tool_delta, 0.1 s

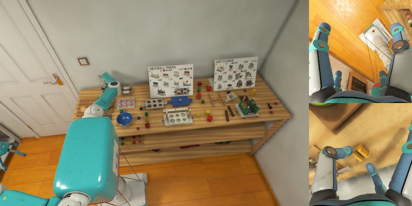R -472 1179 1202, 18 98 4, -24 0 97, 39, tips 0 -27 123, 96 0 108, 0 26 123, -96 0 108. L -861 893 386, 0 100 0, -10 0 99, 126, tips 0 73 123, 73 0 123, 0 -73 123, -73 0 123. Base. Camera 1211, -3 76 65, 100 4 0

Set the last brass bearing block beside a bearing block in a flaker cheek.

R500500508500500500501t500499500i500500500m500500500r500500500 L500500500 B500500500
